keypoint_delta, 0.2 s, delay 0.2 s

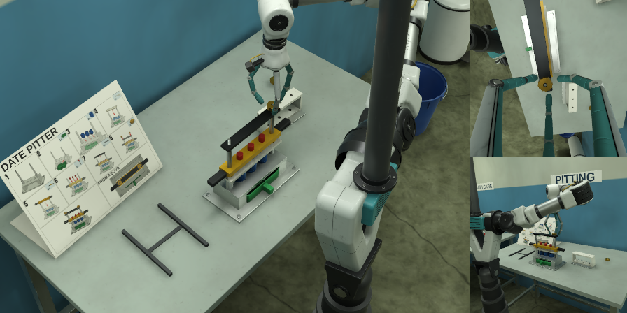R 99 1253 1353, 0 100 0, -16 0 99, 48, tips 0 -34 200, 25 14 200, -24 15 199. Base. Camera 1503, 0 74 68, 100 0 0

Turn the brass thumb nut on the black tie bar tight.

R502500493498500503500500494t500505499i500500500m501500500 B500500500
